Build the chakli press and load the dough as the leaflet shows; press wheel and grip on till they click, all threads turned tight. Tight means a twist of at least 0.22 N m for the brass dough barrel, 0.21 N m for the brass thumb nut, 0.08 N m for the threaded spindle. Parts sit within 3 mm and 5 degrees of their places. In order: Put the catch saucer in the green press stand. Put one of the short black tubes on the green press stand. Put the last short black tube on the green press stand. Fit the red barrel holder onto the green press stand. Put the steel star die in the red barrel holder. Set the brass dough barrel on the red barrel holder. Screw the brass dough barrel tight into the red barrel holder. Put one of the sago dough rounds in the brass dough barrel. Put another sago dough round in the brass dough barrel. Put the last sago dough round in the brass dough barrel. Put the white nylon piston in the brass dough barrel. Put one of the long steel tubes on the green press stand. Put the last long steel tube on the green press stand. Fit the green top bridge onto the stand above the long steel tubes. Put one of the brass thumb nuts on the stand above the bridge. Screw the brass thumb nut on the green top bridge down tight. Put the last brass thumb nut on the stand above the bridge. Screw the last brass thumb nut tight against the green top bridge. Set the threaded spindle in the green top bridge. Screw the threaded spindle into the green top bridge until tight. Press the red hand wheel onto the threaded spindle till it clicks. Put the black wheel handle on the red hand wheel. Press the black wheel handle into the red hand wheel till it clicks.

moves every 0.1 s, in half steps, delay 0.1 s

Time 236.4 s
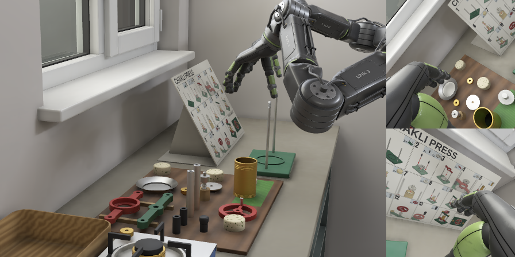C514 R556573735501600501420500560096t515488623i521606624m504606625r487607622l472604602e642546754 L540570638501600500580499440096t515512623i521394624m504394625r487393622l472396602e565561558

R496502502
hold
hold
hold
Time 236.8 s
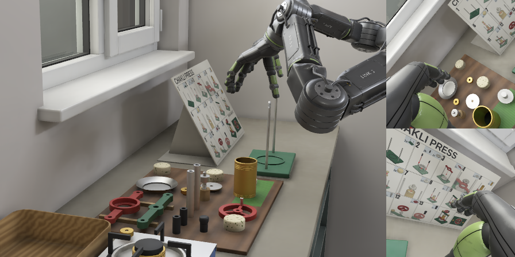C514 R556573734501600501420500560096t515488623i521606624m504606625r487607622l472604602e641546754 L540570637501600500580499440096t515512623i521394624m504394625r487393622l472396602e566561558

hold
hold
hold
E510502
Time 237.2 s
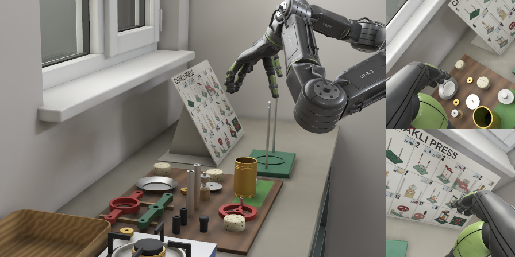C514 R556573734501600501420500560096t515488623i521606624m504606625r487607622l472604602e641546754 L540570637501600500580499440096t515512623i521394624m504394625r487393622l472396602e565561558

E531507
E553513
E560514
E545511
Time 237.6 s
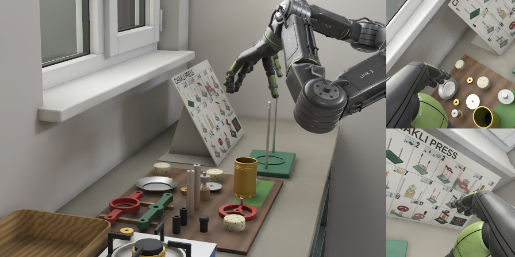C514 R556573734501600501420500560096t515488623i521606624m504606625r487607622l472604602e641546754 L540570637501600500580499440096t515512623i521394624m504394625r487393622l472396602e565561558

hold
hold
hold
hold
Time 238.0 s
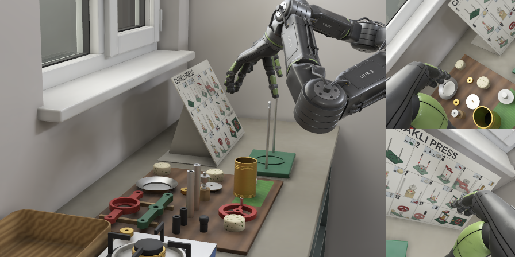C514 R556573734501600501420500560096t515488623i521606624m504606625r487607622l472604602e641546754 L540570637501600500580499440096t515512623i521394624m504394625r487393622l472396602e565561558

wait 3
Lt500503499i500496498m500499499
Lt499510495i500489494m500492496r500496498l500498499
Lt499517490i500483489m500488492r500492495l499493495
Lt501519487i500478485m500481487r500483489l499487490
Lt502515488i500485487m500487489r500481486l499485487
